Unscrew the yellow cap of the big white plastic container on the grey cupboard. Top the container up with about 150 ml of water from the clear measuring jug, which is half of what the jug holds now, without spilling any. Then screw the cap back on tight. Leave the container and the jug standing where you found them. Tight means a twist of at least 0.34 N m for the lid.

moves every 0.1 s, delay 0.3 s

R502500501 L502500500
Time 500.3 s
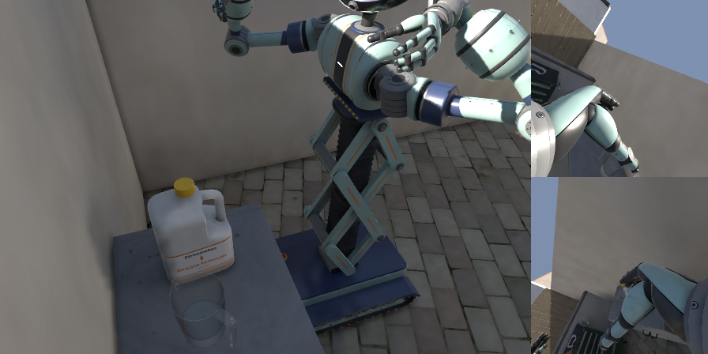C542 R481590526553514416416521450096t515488623i521606624m504606625r487607622e475652614 L556580429406527478481514597096t515512623i521394624m504394625r487393622e655619428

hold
Li501500500r500511501
Li502500500m501500500r500542494
Lm502500500r502564467
Li502500500r503552448
Lr503525455
Lr501504475
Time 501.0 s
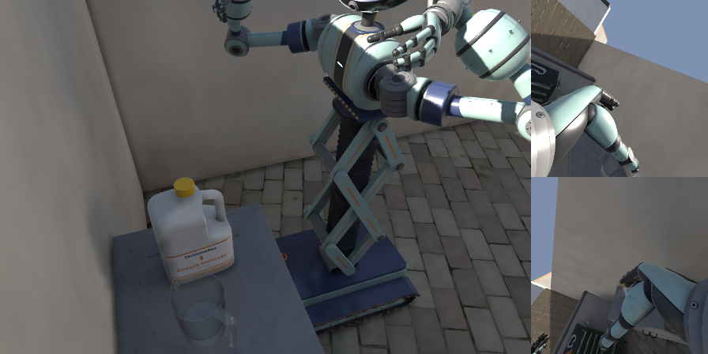C542 R481590526553513416416521450096t515488623i521606624m504606625r487607622e475652614 L556580429406527478481514597096t515512623i522395624m504394625r487421620e655619428

hold
R502499500 Li500502501r500499496
R499507494500500501500t500503501i500497501m500496500r500496500 L502501491499502499500t500496501i500507501m500504500
R496521485500501502500t500505501i500495501m500495500r500495500 L501504476498504497500t500493501i500510501m500507500
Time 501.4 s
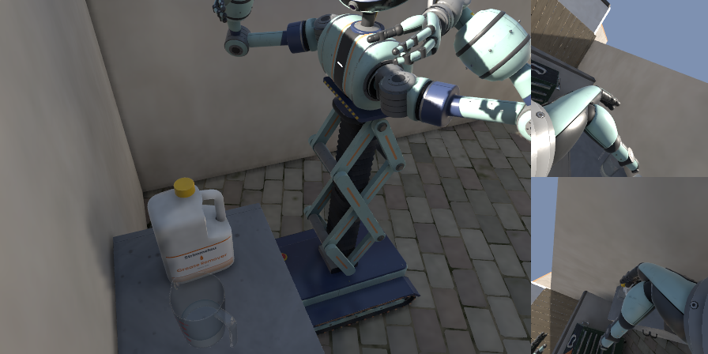C542 R481590526553513416416521450096t515488623i521606624m504606625r487607622e475652614 L556580429406527478481514597096t515512623i524395624m506394625r490460569e655619428

R492534476501502503500m500495500r500495500 L489511470495509494500t500490501i500511500m500510500
R489542470502502504500t500504501i500495500m500495500r500495500 L472518474490515489500t500490501i500510500m500511500
R487547468501503504500t500505500i500495500m500495500r500495500 L460522483487520485500t500490500i500504500m500511500
R487550469501503504500t500505500i500495500m500495500r500495500 L454523490486522484500t500495500i500505500m500505500
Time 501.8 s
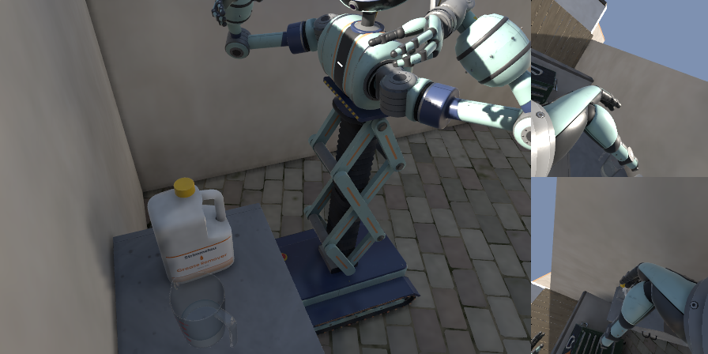C542 R480597522552515416415520451095t515492624i521601625m504602625r488602622e476659613 L555581424406530482487517598091t515507624i524404626m506399625r490459566e650628421

R488550469501503504500t500504500i500495500m500495500r500495500 L452523493486522484500t500496500i500504500m500505500
R488550468501503504500t500504500i500495500m500495500r500495500 L451524494486522483500i500499500m501500500
R487550466502503503500t500505500i500495500m500495500r500495500 L449525494486522483500t500491500i500502500m500505500r500500499
R486550466502503503500i500495500m500495500r500495500 L448526494486523483500t500499500i500501500m500502500r500501500
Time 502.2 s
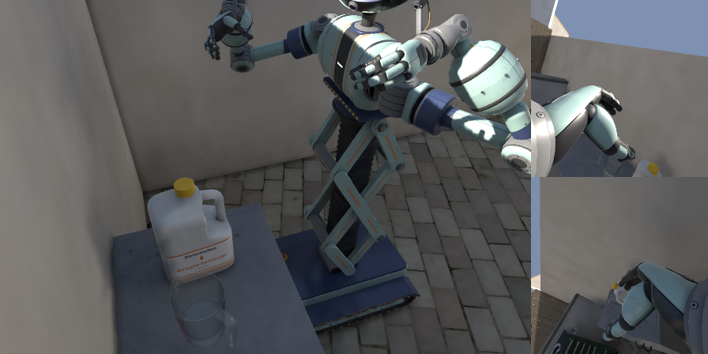C542 R473618508548520415412515454083t515498624i521595625m504597625r488597622e480673608 L536591418413548503522535591071t515497624i524411626m506410625r490459566e645632416

R487550467502503504500t500504500i500495500m500495500r500495500 L448526495486523483500t500499500i500501500m500501500
R487550468501503504500t500504500i500495500m500495500r500495500 L448524496486523484500t500491500i500506500m500506500r500500499
R488549468501503504500t500504500i500495500m500495500r500495500 L449524497486522484500t500499500i500501500m500501500r500499500
R488550468502503504500t500504500i500495500m500495500r500495500 L449525497485522484500t500501500e411512486
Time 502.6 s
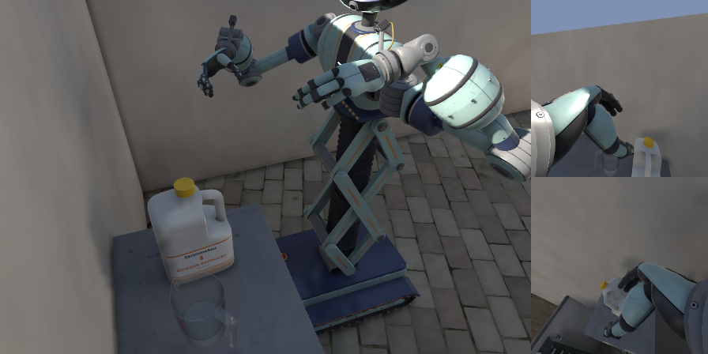C542 R467641493544524413410512458072t515503624i521589625m504590625r488590622e486685602 L515603416432572518561540569064t515492625i524413626m506413625r490460566e626631406

R488550467502503504500t500504500i500495500m500495500r500495500 L448525497485523484500i500497500m500497500r500500501
R487550467501503504500t500504500i500495500m500495500r500495500 L448524498486523484500
R487549468501503504500t500504500i500495500m500495500r500495500 L449525498486522484500
R488549468501503504500t500504500i500495500m500495500r500495500 L451525498486522485500
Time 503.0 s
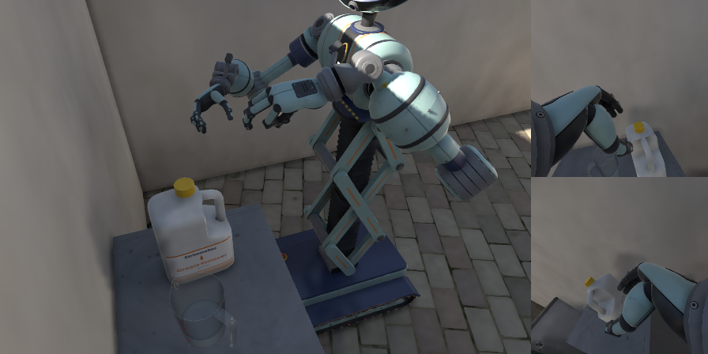C542 R461663478539529412408507461062t515507625i521583625m504584625r488584622e492694594 L492615414459589519588533534061t515491625i524415626m506415625r490459566e593635399

R491544467501503504500t500504500i500495500m500495500r500495500 L456524498487522487500
R495539466501503503500t500504500i500495500m500495500r500495500 L461524497489521489500
R500527466501502502500t500505500i500495500m500495500r500495500 L468522496491520493500
R506514466t500505500i500495500m500495500r500495500 L475521495494518497500
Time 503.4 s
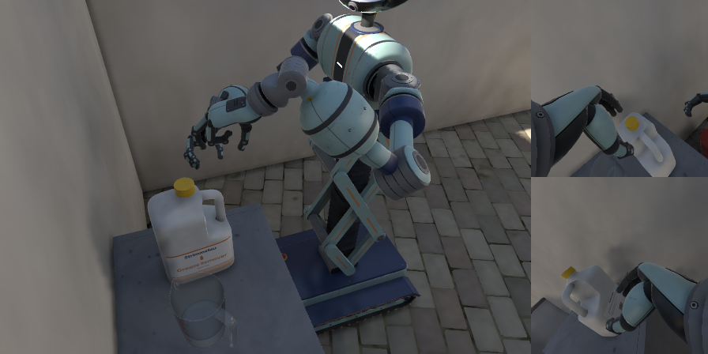C542 R455686463534532412406502465051t515512624i521577625m504578625r488578622e497699584 L470626412488599510599513496064t515493625i524414626m506414625r490460566e563633404

R510504469t500505500i500495500m500495500r500495500 L482518494497516499500
R511501474t500505500i500495500m500495500r500495500e498486474 L488515495499513500500
R508498484t500505500i500495500m500495500r500495500e494486484 L494509498499508501500
R505497494t500505500i500495500m500495500r500495500e493489492 L499503500499503501500
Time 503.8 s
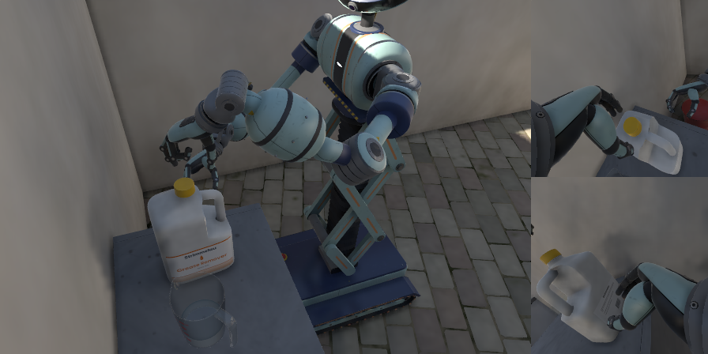C542 R454696448532534411406500466039t515517625i521571625m504572625r488572622e501699570 L457637410500600501594501466064t515493625i524414626m506414625r490460566e548631412

Rt500505500i500495500m500495500r500495500
Rt500505500i500495500m500495500r500495500 L503498502500500500500
Rt500505500i500495500m500495500r500495500
Rt500506500i500495500m500495500r500495500
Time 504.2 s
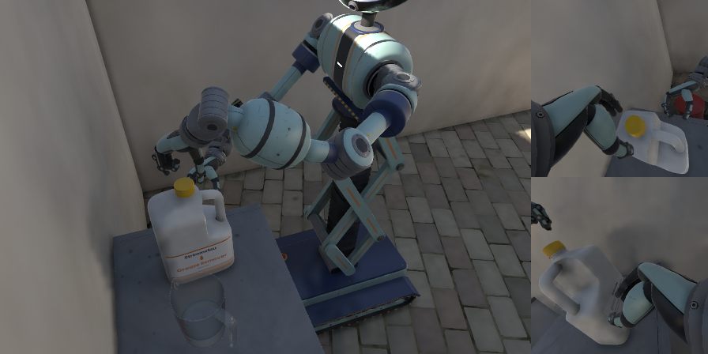C542 R456697442531534411406500467027t515523625i521564625m504566625r488566622e500697567 L453640408500600500590500456064t515493625i524414626m506414625r490460566e545631413

Rt500506500i500494500m500495500r500495500
R503499501t500506500i500494500m500495500r500495500
R504499502t499506500i500494500m500495500r500495500 L503499502
Rt499506500i500495500m500495500r500495500
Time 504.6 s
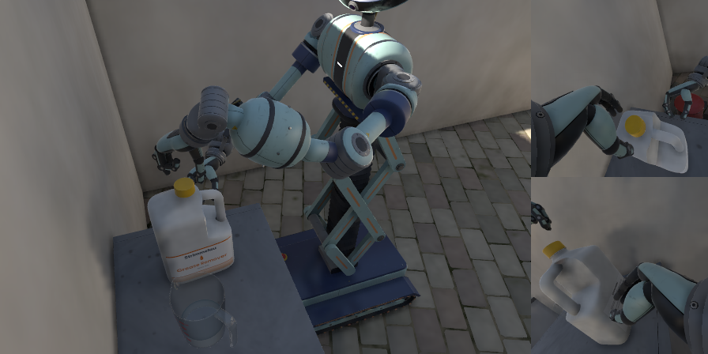C542 R456696442531534411406500467015t516529625i521558626m504560625r488560622e500697567 L453640408500600500590500456064t515493625i524414626m506414625r490460566e545631414

R504499501t500506500m500495500r500495500
Rt500506500m500496500
Rt500506500
Rt500506498i500496498m500498499 L502500502500501500500t500499500i500501500m500502500
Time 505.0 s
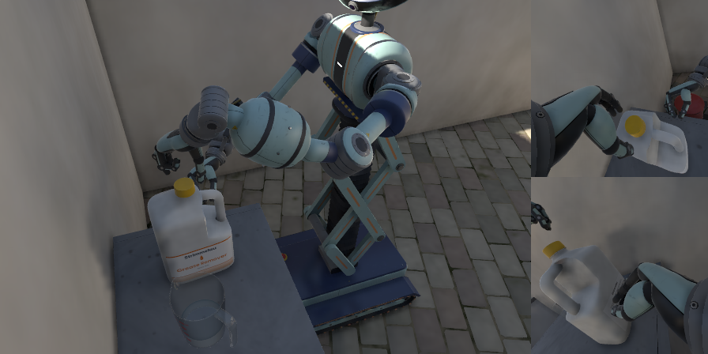C542 R457696443531534411406500467002t515536625i521552626m504554626r488553622e501697568 L454640409500600500590500456064t515493625i524414626m506414625r490460566e545631414

R504499498t501513495i499492497m500496498 L501504506500508500500i500500499m500501500
R505499495t502514494i499491496e492489493 L500509509500515501500t500492500i500504500m500504500r500500499
R505499494t502510497i499493498e490487493 L498513511500519501500t500500499i500501500m500501500r499500500
R504500495t501503499i500497499m500499500e490487494 L498515510500519500500t500499500i500503501m500502500
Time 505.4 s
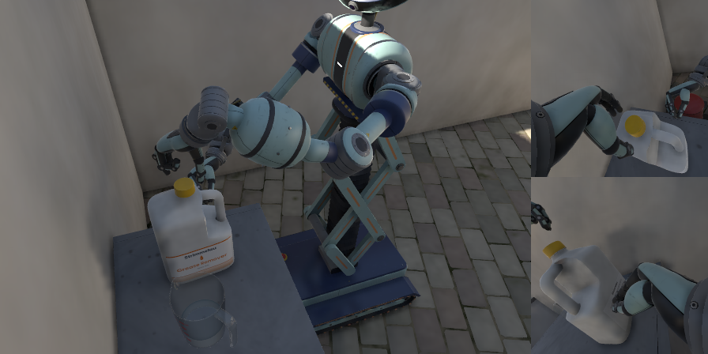C542 R457697443531534411406500467000t515541625i521551626m504550625r488551622e501697567 L453640409500600500589500454063t515492625i524414626m506414625r490460566e544631414

R504500495t501502499e491487494 L500517509500515500500i500501500
R504499496t501502499i500498499m500500499e491487494 L502518507500509500500i500501500
R505499496m500500499e491488494 L503516504r501500500
R505499497i500498499e492488494 L504513502
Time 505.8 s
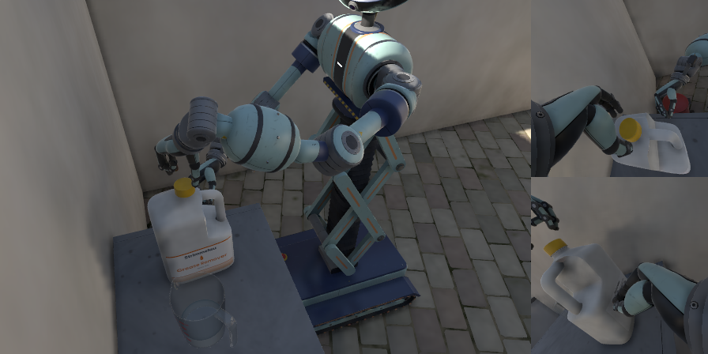C542 R457697440531534411406500467000t514542624i521551626m504549625r488551622e499695566 L452646412500600500573500432059t515490624i524416626m506416625r489460566e539632418

R504499498i500497499e493489495
Rm500499500 L503501502
hold
hold
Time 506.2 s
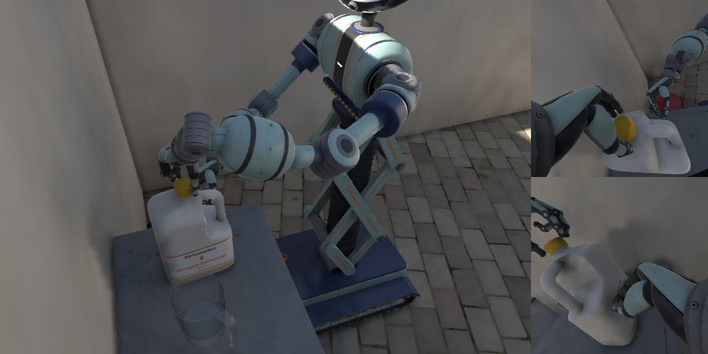C542 R458697438531534411406500467000t515541624i521551626m504550624r488551622e498693565 L452653413500600500570500428058t515490625i524417626m506417625r490460566e540635417

hold
R505499498
R506500496e493489493
R506500495e492487493
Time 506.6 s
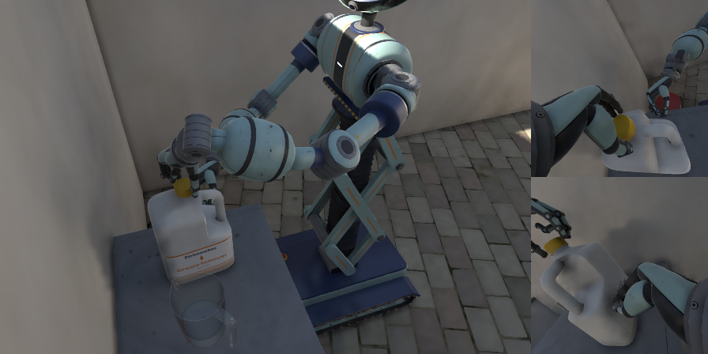C542 R457697438531534411406500467000t515541624i521551626m504550625r488551622e497693565 L451653413500600500570500428058t515490625i524417626m506417625r490460566e540635417

R505499496e492486493
R506498495e493486492
R506499495e493487492
R506500495e493488492
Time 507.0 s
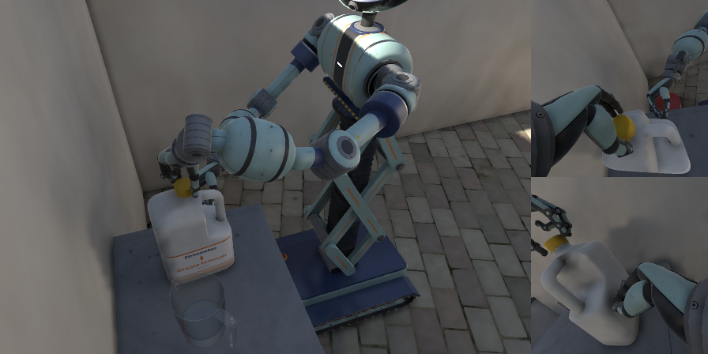C542 R458697436531534411406500467000t515541624i521551626m504550625r488551622e497691564 L451653413500600500570500428058t515490625i524417626m506417625r490460566e540635417

R504499502e496493496 L504499502
hold
hold
hold
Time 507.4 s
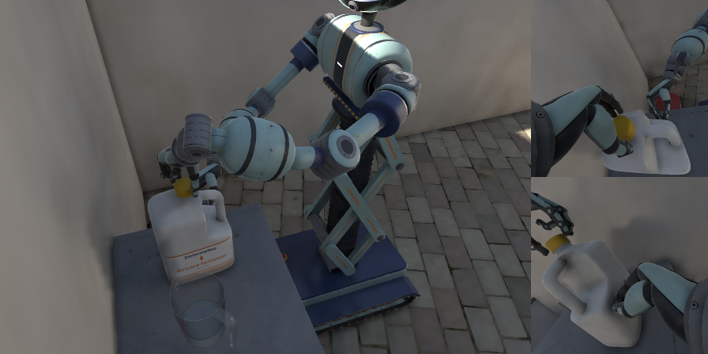C542 R459697435531534411406500467000t514541624i521551625m504549625r488551622e496690564 L451652413500600500570500428058t515490625i524417626m506417625r490460566e540635417

hold
R503499501
Lt500498500i500503500m500503500
R504500500 Lt500496500i500505500m500505500
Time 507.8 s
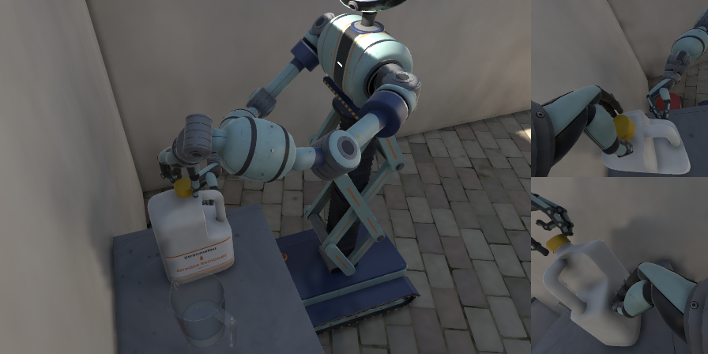C542 R459697435531534411406500467000t514541624i521551625m504549625r488551622e496691564 L452652413500600500570500428058t515490625i524417626m506417625r490460566e540635417

Lt500496500m500505500
Lt500496500i500505500m500505500
Lt500496500i500505500m500505500
R504499501 Lt500496500i500505500m500505500
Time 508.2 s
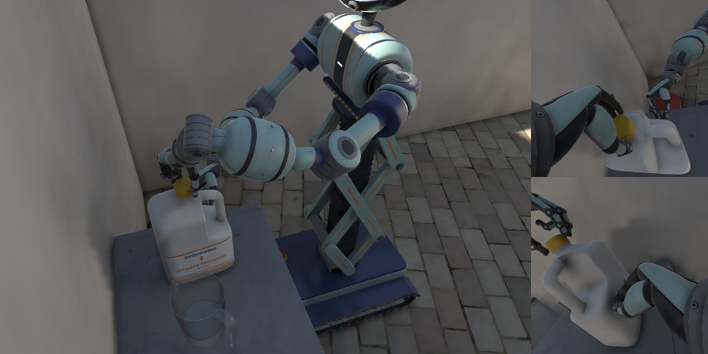C542 R458697435531534411406500467000t514541624i521551625m504549625r488551622e496690564 L452652413500600500570500428051t515487625i524421626m506421625r490460566e540635417

Lt500496500i500506500m500500499
Lt500495500i500501500m500499500
Lt500496499i500503499m500504499
Lt501483497i499509498m500510498r500500498
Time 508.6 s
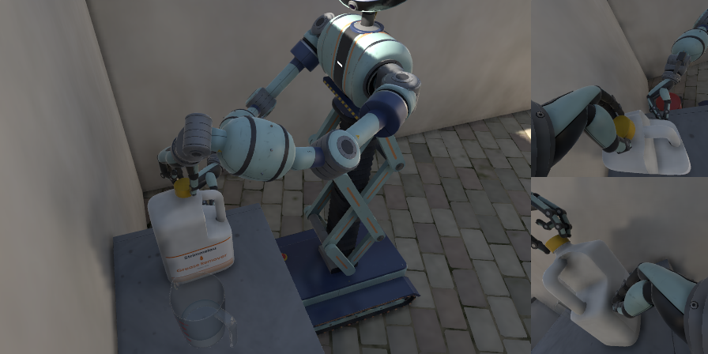C542 R458697435531534411406500467000t514541624i521551625m504549625r488551622e496691564 L451652413500600500570500428043t515483625i524426626m506423625r490460566e540635417

Lt502473492i498516496m500516495r500500497
Lt503469490i498518495m500518494
Lt503468490i498518496r500500497
Lm499518495r500500497
hold
Lr500500497
hold
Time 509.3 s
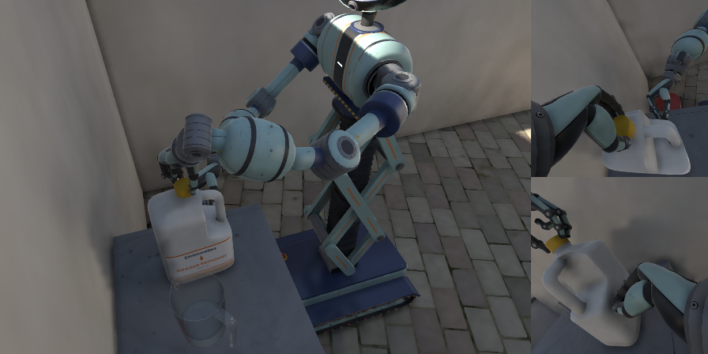C542 R458697435531534411406500467000t514541624i521551625m504549625r488551622e496691564 L451653413500600500570500428039t516480624i524427625m507425625r490459562e540635417

L503501502r500499497
L503504502
Rt501504499 L503506501
L503508501r499499498
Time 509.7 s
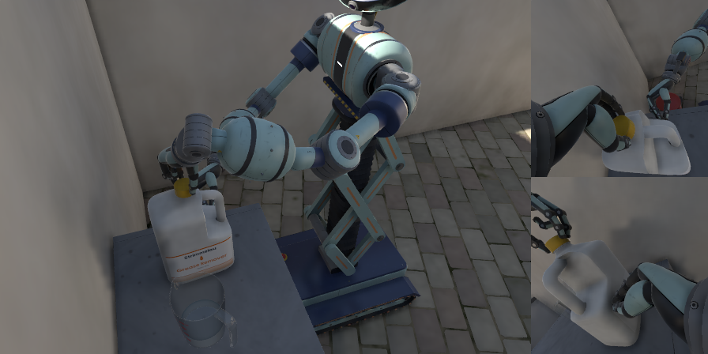C542 R458697435531534411406500467000t514541624i521551625m504549625r488551622e496691564 L451652413500600500570500428039t515480624i524427625m506425625r490459559e540635417

L503508501500494499500
L502509500500484499500
L501509500500475500500
L501509499500472500500
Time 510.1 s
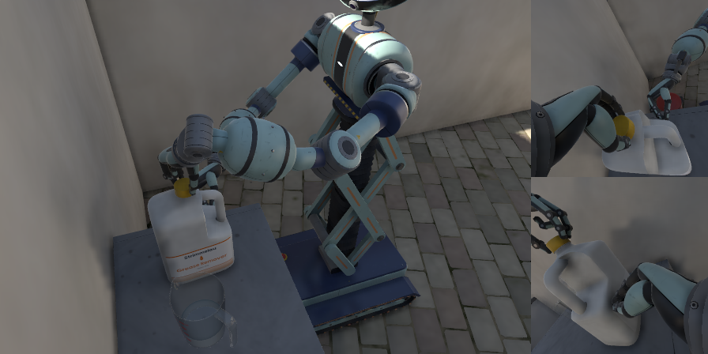C542 R459697436531534411406500467000t515541624i521551626m504549625r488551622e496691564 L452653413499600500570501429039t515480624i524428625m506425625r490458557e541636416

L501509498501471499500t511467490i497515496m499518494r500499500
L500510497501471499500t516467491
L500510496500471499500t521467491m498520494
L501510498500470499500t524467491
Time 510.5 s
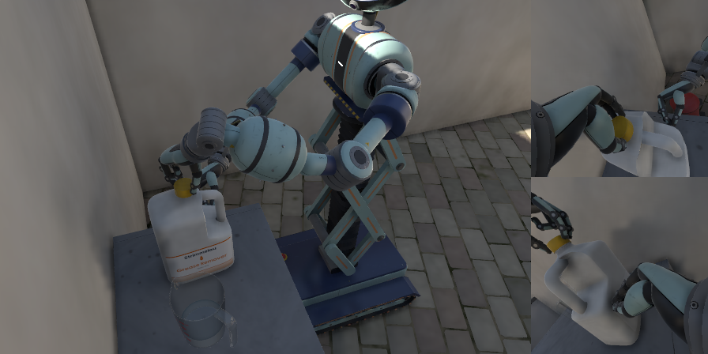C542 R459696436531534411406500467000t515541624i521551626m504549625r488551622e496690564 L452653414498600499590501457037t504480623i525431625m507424625r489458556e548641411

L502510499501475499500t525466490
L502510499501486499500t526466490
hold
L503511502501498498500t507468490m500518494
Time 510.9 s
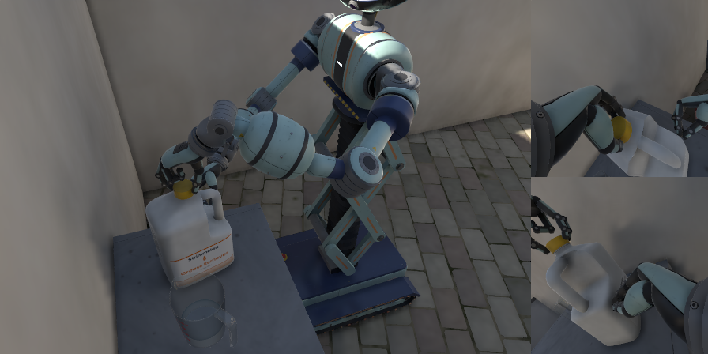C542 R458697436531534411405500467000t515541624i521551626m504549625r488551622e496691564 L451653414498600499600502496037t502480623i525431625m507424625r489457556e552642409

hold
L502508503500496498500t500473492i498516496m501516495
L502504497500490498500t502477494i499514497m501515496
L501501494501479499500t503479495i499513497m501514496
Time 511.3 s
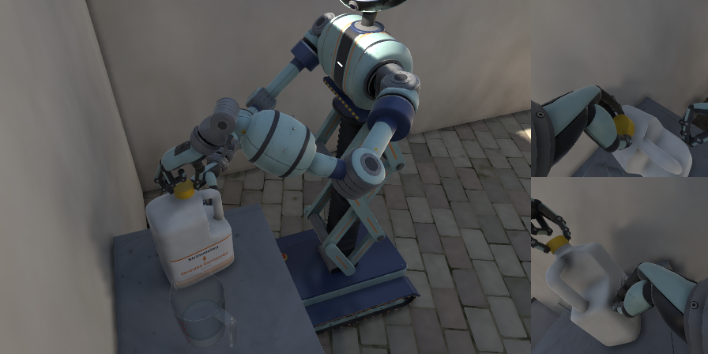C542 R458697436531534411405500467000t515541624i521551625m504549625r488551622e496691564 L451653412498600500600502504038t517479624i524426625m505425625r489457556e552642409

L501501495501464499500t502480496i498512498m501513497
L502501497500454500500t499483497i498509499m500509498
L502502497500451500500
Ri500498499 L502502497500449500500e464491524
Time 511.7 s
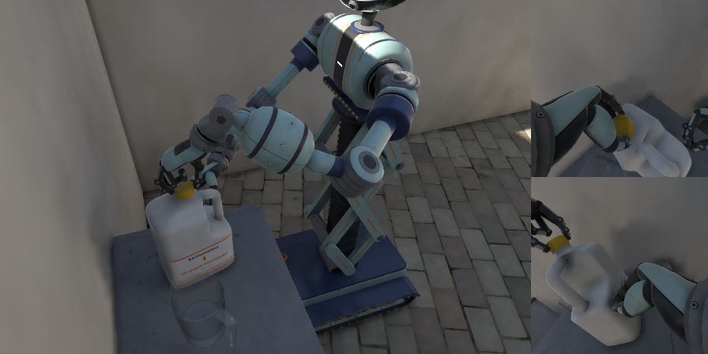C542 R458697436531534411406500467000t515541624i521551626m504549625r488551622e496691564 L451653412499600500596501527039t517481624i525427625m506425625r489457556e551641410

L503501497500448500500
L503501498500451500500
Rt500503499 L504502498500459499500
L504502499500466499500e469482531
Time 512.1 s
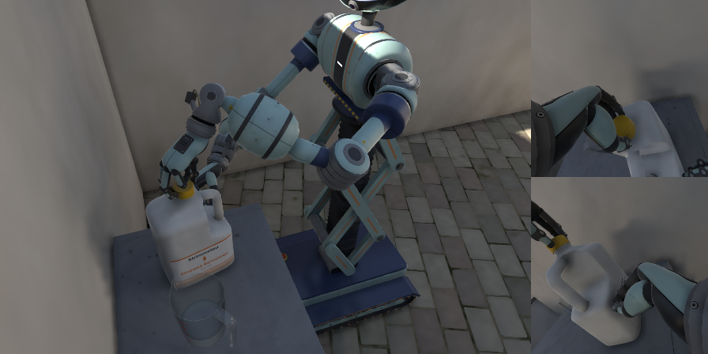C542 R458697436531534411406500467000t515541624i521551625m504549625r488551622e496691564 L450652411499600500553500585040t516482624i524428626m506426625r489457556e540637417

L504502499500468500500e477467528
Rt501503499 L506502499500470500500e477465530
L506501499500472500500e477472535
L506501499500473500500e473480542
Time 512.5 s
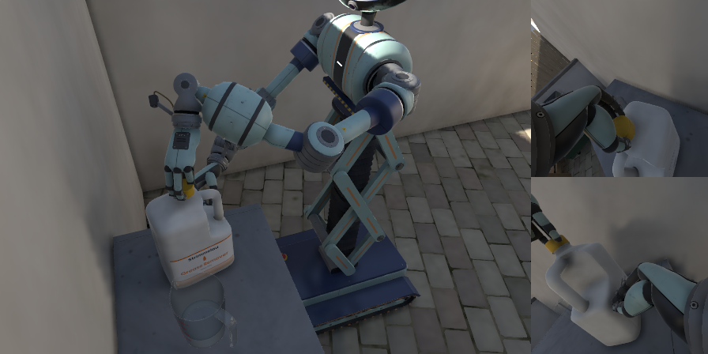C542 R458697436531534411406500467000t514541624i522551625m504549625r488551622e496691564 L450653411500600501497499600040t514482624i524428626m506426625r489457556e530629426

L507501499500477500500e472488544
L507501499500487501500e480497532
L507501500
L508501500500499500500t503481496i499506498m500507498
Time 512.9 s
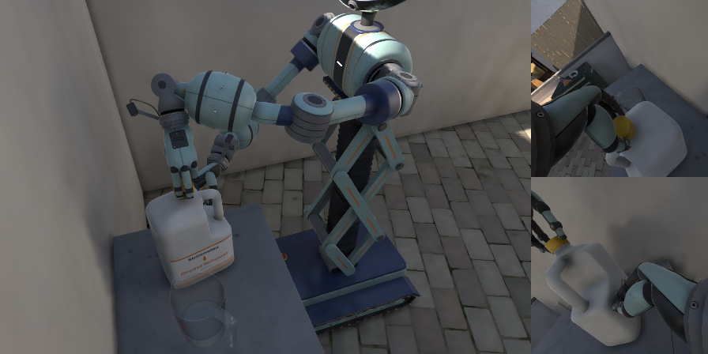C542 R458697436531534411406500467000t514541624i522551625m504549625r488551622e496691564 L450653411500600500458500591040t514482624i524429626m506426625r489457556e524618437

hold
L507501500
hold
hold
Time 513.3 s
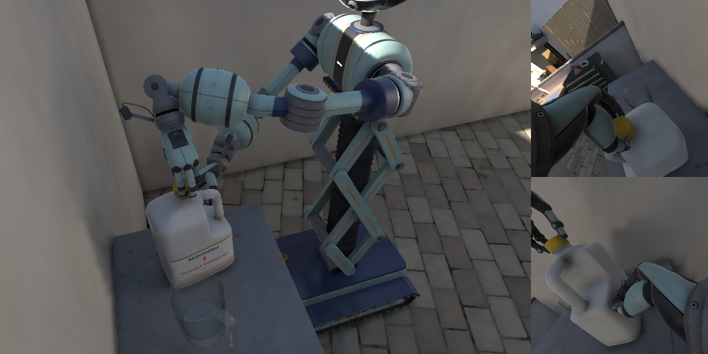C542 R458697436531534411406500467000t514541624i522551625m504549625r488551622e496691564 L450653411500600500451500587040t515483625i524429625m506427625r489457556e524617438

L507501501500501500500t501487498i499504499m500504499
L507501502500502500500t500497500i500501500m500501500
L506501502t500501500i500499500m500499500
L506501502501502500500
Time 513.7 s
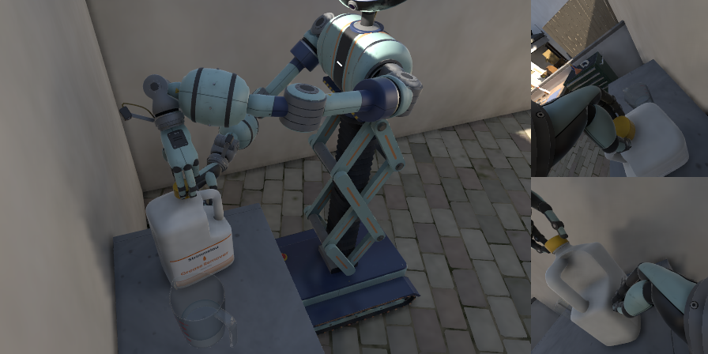C542 R458697436531534411406500467000t514541624i522551625m504549625r488551622e496691564 L450653411500600500452500587040t515483624i524429625m506426625r489457556e524617438

L506501503501503500500t499500500i500499500m500499500
L505501502500505500500t499501500i500499500m500499500
L503501502500514500500t499503500i500496500m500496500
L503501501500525500500t499507500i499490500m500493500r500502504
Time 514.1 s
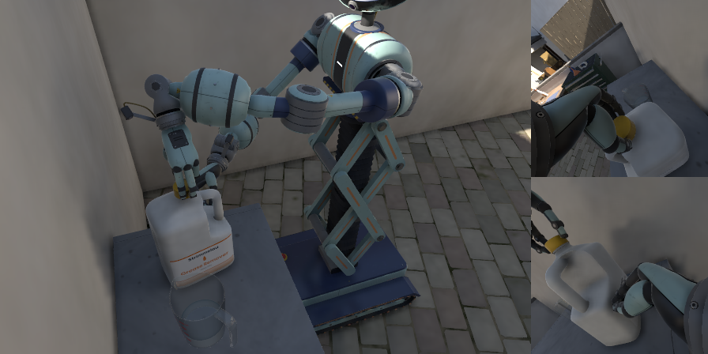C542 R458697436531534411406500467000t514541624i522551625m504549625r488551622e496691564 L450653411500600500454500589044t516485625i525427625m506425625r489457556e525617436

L503500501500531501500t500505500i499490500m500493500r500501505
L502499500500537501500i499494500r500501505
L502500501500545500500m501498500r501501505
L502500501500550500500t500499500r501501505
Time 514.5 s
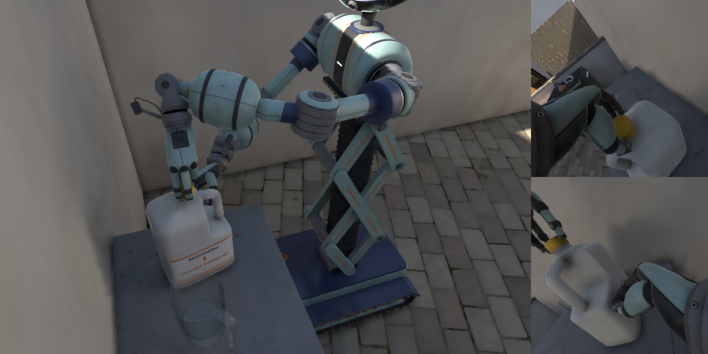C542 R458697436531534411406500467000t514541624i522551625m504549625r488551622e496691564 L450653411500600499485501599056t515490625i524418625m506419626r489458559e533617427

L503500500500552500500r500501504
L503499500501551500500
L502499500501549500500
L502499500500547500500e510511493
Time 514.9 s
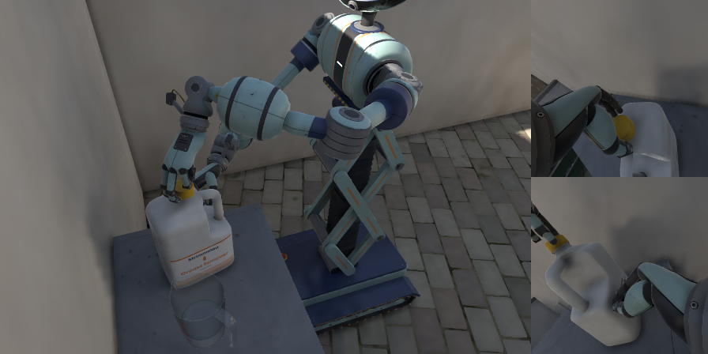C542 R458697436531534411406500467000t514541624i522551625m504549625r488551622e496691564 L450653411500600499555501583058t515490625i523417625m507417625r490459565e548621413

L502500500500543501500
L502499500501541501500
L503500500501540500500
L502499500500540500500
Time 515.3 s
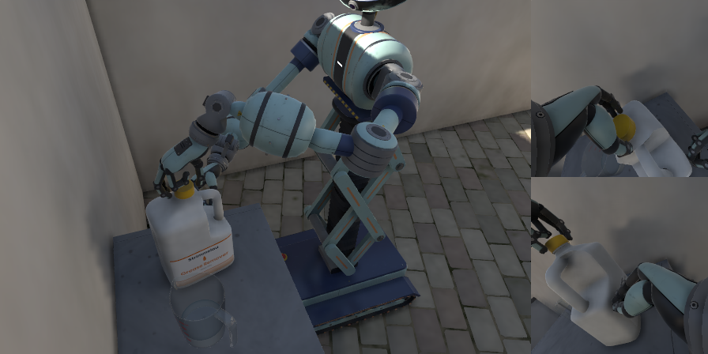C542 R458697436531534411406500467000t514541624i521551625m504549625r488551622e496690564 L451653412500600499596501527058t515490625i523417625m507417625r490459566e557625407

L502500501500539500500
L503500501500536500500
L504500501500534500500
L504500502499531500500
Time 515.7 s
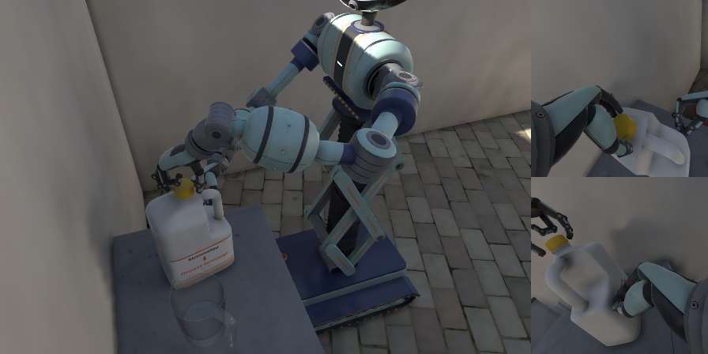C542 R458697436531534411405500467000t514541624i522551625m504549625r488551622e496690564 L451653412500600500595500468058t515490625i523417625m507417625r490459566e554629409

L504500503499519500500
L503499502500507500500
hold
hold
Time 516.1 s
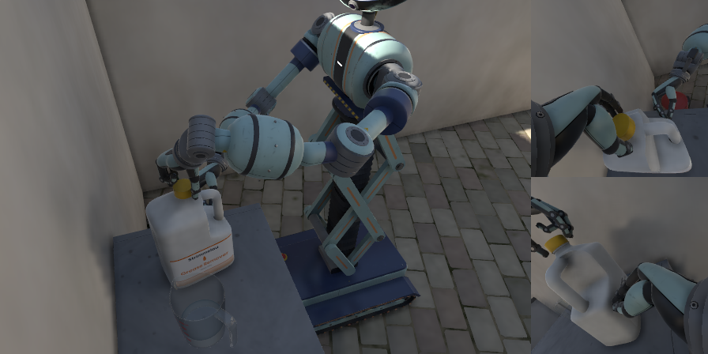C542 R458697436531534411406500467000t514541624i522551625m504549625r488551622e496690564 L451653412500600500573500431058t515490625i523417625m507417625r490459566e544628414

L504500502500499500500t500499500i500502500m500502500
L504500502500498500500t500495500i500505500m500505500
L504500501500498500500i500505500m500505500
L503499501500498501500i500505500m500505500
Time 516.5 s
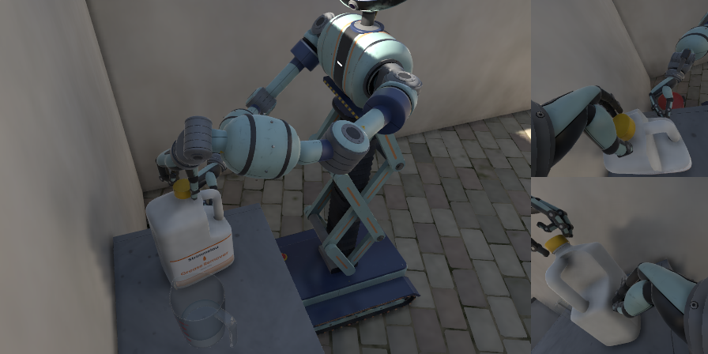C542 R458697436531534411406500467000t514541624i522551625m504549625r488551622e496690564 L451653412500600500572500431057t515489625i523417625m507417625r490459566e544628415

L503499502500498501500t500496500i500505500m500505500
L503500502500498500500t500496500i500505500m500505500
L503500501500498500500t500496500i500505500m500501500
L504500500500495500500t500500499i500499500m500501500e490496508
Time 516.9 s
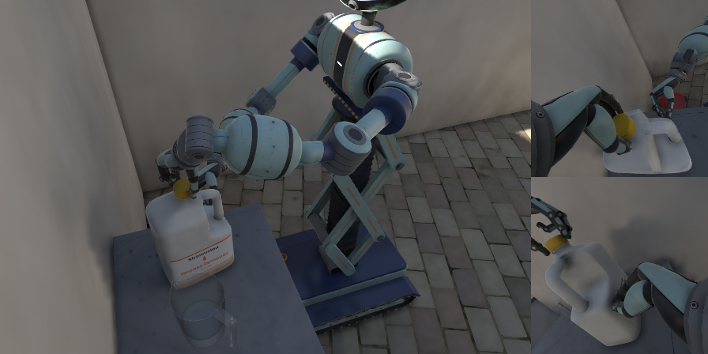C542 R458697436531534411406500467000t514541624i522551625m504549625r488551622e496690564 L451653412499600500574501433046t515484625i523423625m507423626r490459566e545628414

L503500500500482500500t500494499i500501500m500503499
L502499500500469500500t501489498i499504499m500507498r500500497
L502498500500462501500t501486498i499508499m499508498
L502498500500460501500
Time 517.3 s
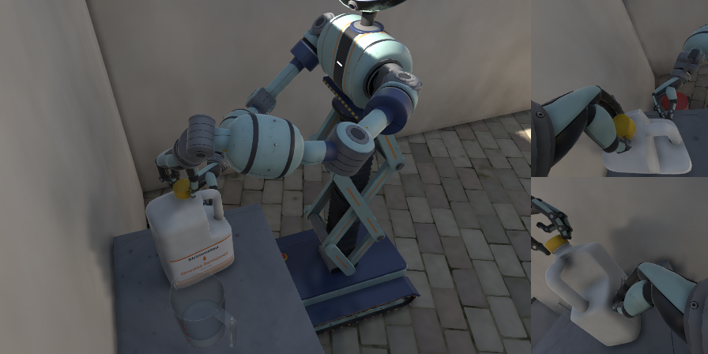C542 R458697436531534411406500467000t514541624i522551625m504549625r488551622e496691564 L451653412500600500582500443044t515483624i524424625m507424626r490459566e548628412

L502498500501460501500t501486498i499508499m499508498r500500497
L502499501501460501500m500508498
L502499500501459501500r500500497
L502499500501457500500r500499497
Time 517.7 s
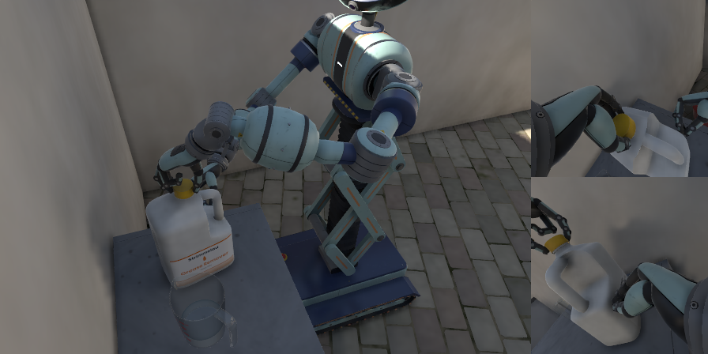C542 R458697436531534411406500467000t514541624i522551625m504549625r488551622e496691564 L451653412500600500600500499041t515481624i524425625m506426625r490459562e557627407

L501499501501454500500
L501499501500451500500r500499497e463489523
L502498500500449500500
L502498500500447500500
